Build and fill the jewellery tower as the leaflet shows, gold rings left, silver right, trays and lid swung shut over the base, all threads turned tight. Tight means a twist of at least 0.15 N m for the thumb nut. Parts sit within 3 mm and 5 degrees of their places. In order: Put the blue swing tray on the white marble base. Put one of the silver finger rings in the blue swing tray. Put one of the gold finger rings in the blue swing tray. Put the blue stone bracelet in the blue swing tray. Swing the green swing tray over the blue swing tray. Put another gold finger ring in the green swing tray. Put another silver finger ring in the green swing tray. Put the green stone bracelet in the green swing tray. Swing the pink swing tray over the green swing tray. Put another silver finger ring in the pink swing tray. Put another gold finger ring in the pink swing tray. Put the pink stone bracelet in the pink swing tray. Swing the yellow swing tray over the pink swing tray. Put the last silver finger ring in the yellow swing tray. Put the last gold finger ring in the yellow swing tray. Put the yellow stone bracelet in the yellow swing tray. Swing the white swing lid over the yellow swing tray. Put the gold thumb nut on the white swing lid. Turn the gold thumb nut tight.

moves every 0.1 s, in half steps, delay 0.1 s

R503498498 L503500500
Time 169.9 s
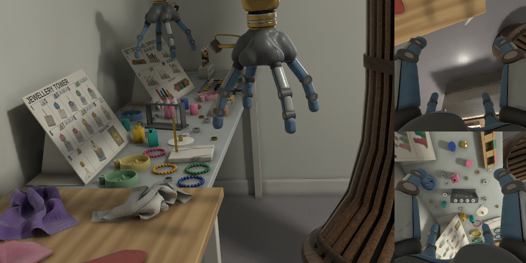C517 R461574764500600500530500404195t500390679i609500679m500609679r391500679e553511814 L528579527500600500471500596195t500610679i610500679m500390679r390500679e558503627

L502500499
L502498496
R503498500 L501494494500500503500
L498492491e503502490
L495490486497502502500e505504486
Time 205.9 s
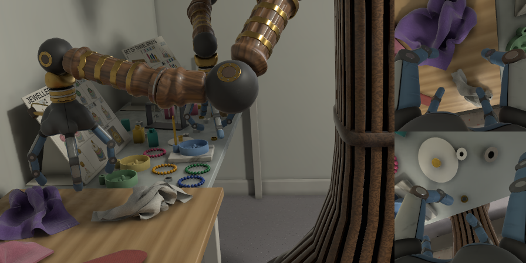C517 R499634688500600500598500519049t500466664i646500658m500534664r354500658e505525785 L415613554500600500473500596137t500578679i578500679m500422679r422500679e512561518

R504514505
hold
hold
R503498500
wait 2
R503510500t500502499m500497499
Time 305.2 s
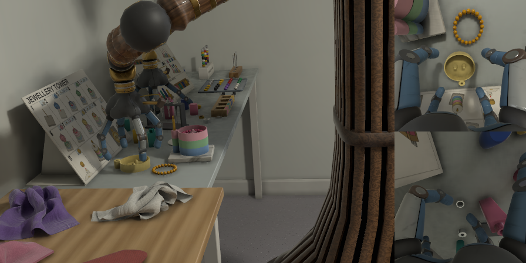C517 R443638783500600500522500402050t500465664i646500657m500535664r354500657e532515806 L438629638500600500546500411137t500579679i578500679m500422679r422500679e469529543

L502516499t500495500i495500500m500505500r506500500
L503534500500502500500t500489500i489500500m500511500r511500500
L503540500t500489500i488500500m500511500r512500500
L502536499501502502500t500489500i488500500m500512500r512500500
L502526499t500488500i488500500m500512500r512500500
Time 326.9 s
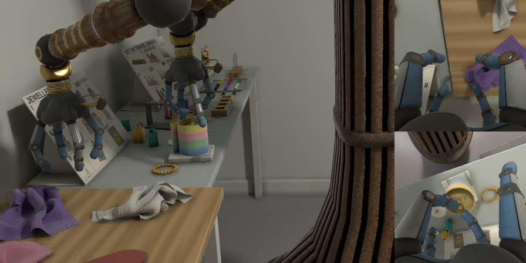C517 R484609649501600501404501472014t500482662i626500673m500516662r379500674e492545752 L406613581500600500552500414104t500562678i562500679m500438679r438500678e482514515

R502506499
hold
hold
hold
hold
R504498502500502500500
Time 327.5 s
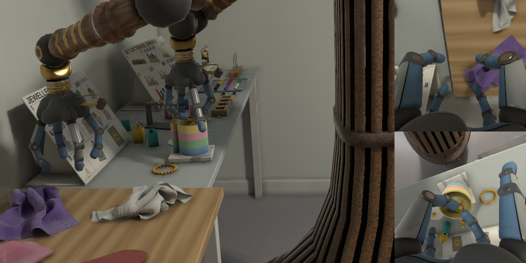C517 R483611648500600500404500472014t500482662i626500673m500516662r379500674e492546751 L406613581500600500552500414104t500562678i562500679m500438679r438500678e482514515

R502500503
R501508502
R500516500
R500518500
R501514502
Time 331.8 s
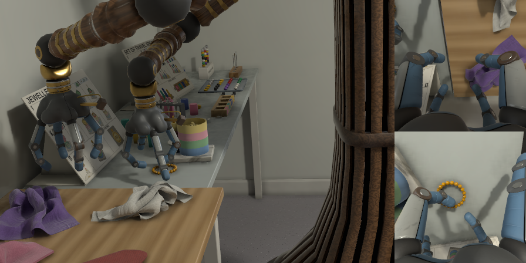C517 R453638623500600500406500467038t500471663i644500660m500528663r354500658e484549721 L406613581500600500552500414104t500562678i562500679m500438679r438500678e482514515

R501522502t500505500m500495500
R500518503t500505500m500495500
R502512503t500505500m500495500
R504506502t500505500m500495500
Rt500505500m500494500
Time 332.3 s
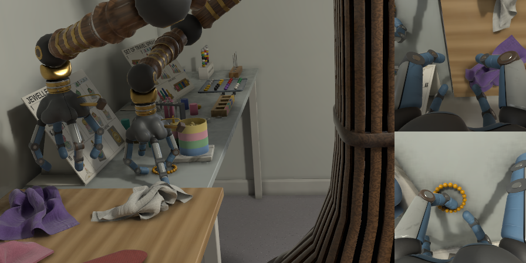C517 R453643623500600500405500468022t500479663i643500661m500521663r354500658e486552720 L406613581500600500552500414104t500562678i562500679m500438679r438500678e482514515

Rt500505500m500494500
Rt500505500m500494500
Rt500505500m500494500
Rt500505500m500494500
Rt500505500m500497499
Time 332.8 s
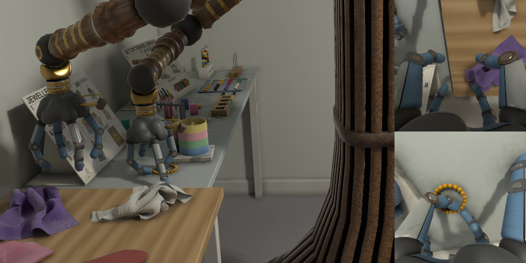C517 R453643623500600500405500468004t500488663i643500661m500512664r354500658e486552720 L406613581500600500552500414104t500562678i562500679m500438679r438500678e482514515

R501494502t500501498m500497497r501500501
R501488502t500503496i499500500m500494494r506500505
R502476503i495500504m500494495r508500506
R505460504i494500505m500495497r508500506e490482507
R512434509500498503500i496500503r508500506e486472518
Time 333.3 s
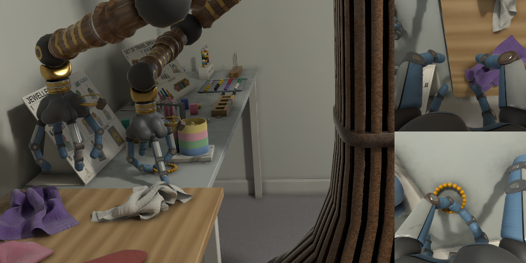C517 R453641623500600500405500468002t500489663i638500664m500510662r359500662e485551721 L406613581500600500552500414104t500562678i562500679m500438679r438500678e482514515

R517412515498494504500t500504497i498500501r508500505e485466529
R523398523498490504500i498500501m500496498r508500505e485462539
R530392530498488504500i496500502r508500505e488462544
R542398538498486507500i494500504e494462555
R553410550497482510500i494500504r505500503
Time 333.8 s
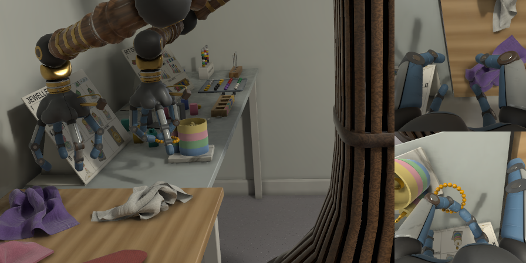C517 R459615628495600497408494461001t500489663i631500669m500510662r372500670e482540735 L406613581500600500552500414104t500562678i562500679m500438679r438500678e482514515

R563438563496476511500i494500503r505500503
R571466569493474510500
R563498560494478509500e535498579
R550520545498482507500i497500501r502500501
R529526528498488504500
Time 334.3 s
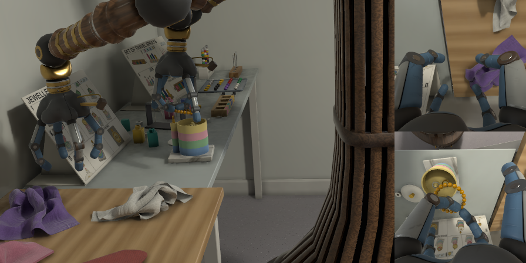C517 R474605644485598490419482443001t500489663i624500673m500510662r378500674e490538756 L406613581500600500552500414104t500562678i562500679m500438679r438500678e482514515

R515520513
R508510507
hold
hold
hold
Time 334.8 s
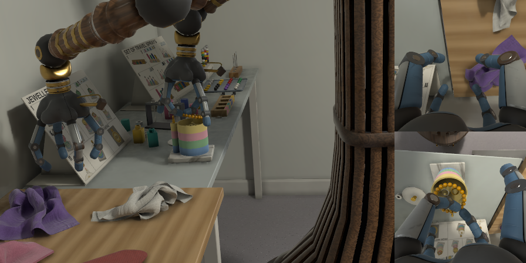C517 R477608646485598489422481441001t500489663i621500674m500510662r379500674e492539758 L406613581500600500552500414104t500562678i562500679m500438679r438500678e482514515

hold
R502512503500498500500
R504526502
R504526502
R504520502
R503514500m500497499
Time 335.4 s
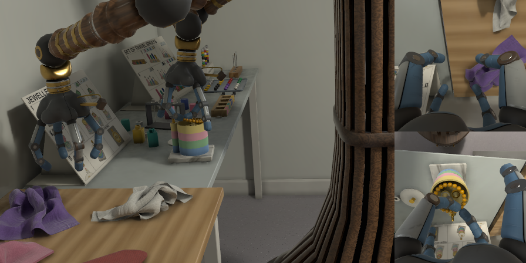C517 R477613647485598488422481440001t500489663i621500674m500510662r379500674e493541759 L406613581500600500552500414104t500562678i562500679m500438679r438500678e482514515

R501508502
R501504502
hold
hold
hold
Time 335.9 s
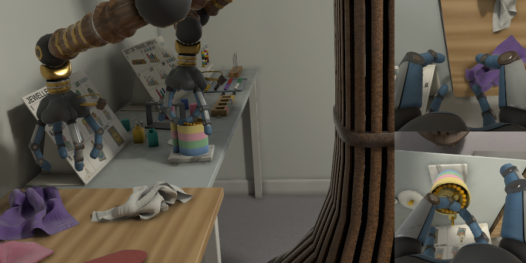C517 R477615647485598488422481440002t500489663i621500674m500510663r379500674e494543758 L406613581500600500552500414104t500562678i562500679m500438679r438500678e482514515

R501498502502500499500t500502498m500498499 Lt500495500i495500500m500505500r505500500
R501498502502500496500t500499500m500499500 Lt500489500i489500500m500511500r511500500
Rm500501500 Lt500489500i488500500m500512500r511500500
Rt500498500m500502500 L504498505500502500500t500489500i488500500m500512500r511500500
R504494502t500498500m500503500 L509494521500508500500t500489500i489500500m500512500r511500500
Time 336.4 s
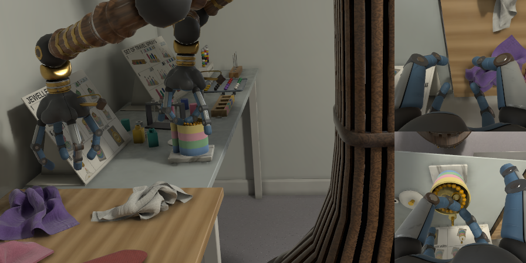C517 R477615647487599489422483440003t500488663i621500674m500510663r379500674e493542758 L406613581500600500551500414082t500551679i551500679m500449679r449500678e482514515

R502488503t500497500m500504500 L513490543500514500500t500496500i497500500m500503500r503500500
R503474510500498500500t500493500i512500493m500508500r488500493 L522484571500524500500t500493498i490500497m500510497r510500497e471490532
R504462525500494500500t500495500i515500491r482500489 L531480597500534500500t500499500i498500500m500502500r501500500e463488543
R505456556502486499500i515500490r481500488e509456551 L538476612498540501500t500497501i497500501m500503501r503500501e459490552
R508458587502478499500i512500492r488500491e525444582 L544478617500544500500i499500502r501500502e461492558
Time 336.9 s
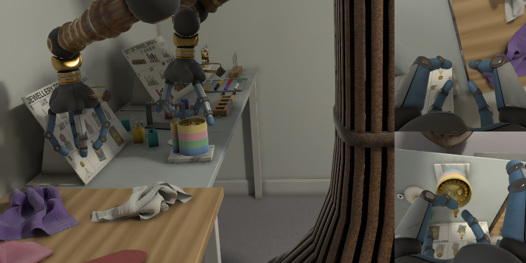C517 R478609650487599489424483437018t500481663i633500667m500518663r365500666e493539760 L411610599500600500532500405063t500541678i541500678m500459678r458500678e477512520

R509472611503472498500i509500494r493500494e548442602 L550482618500544500500t500496498i494500498m500506498r506500498e459496562
R512490624504470495500i507500495r497500497e567442607 L553490616500544500500t500485494i479500491m500522491r521500492e458500564
R510498628504468495500i504500497e577440605 L556494613500546500500t500500501i501500500m500500501r500500501e461502568
R510502628503468498500e581438597 L560496612502546499500t500505503i506500503m500493503e466504574
R510502628503468498500r495500496 L564496610502544499500t500508503r490500504e467508575
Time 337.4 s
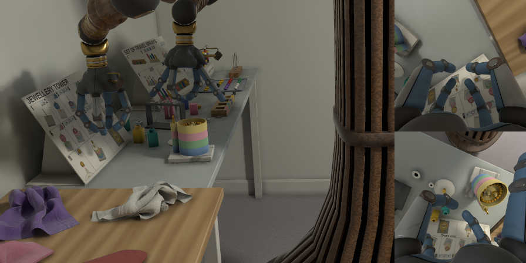C517 R479604682492599489444486418019t500481663i645500659m500520663r359500662e507524787 L424607630500600500489499401047t500535677i532500676m500468676r467500677e467510536

R511502627505468496500i502500498 L567496607500544500500e468504580
R511502627505468496500r496500496 L570496605500546500500e470504583
R509500627506466498500 L573498603502546499500e475506582
R510500626506466498500 L577502597502544499500i501500500e479508584
R509500624504468499500 L580510595502544499500e483510586
